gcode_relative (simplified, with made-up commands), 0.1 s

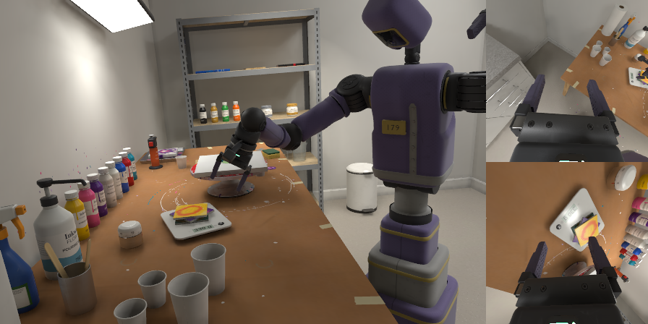R 459 -325 165, 25 -39 -88, 48 -74 47, 66. L 367 234 481, 85 -21 -48, -25 -97 -2, 68. Camera 1080 332 448, -70 -67 -25, -67 74 -8

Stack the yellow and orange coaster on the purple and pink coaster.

M2
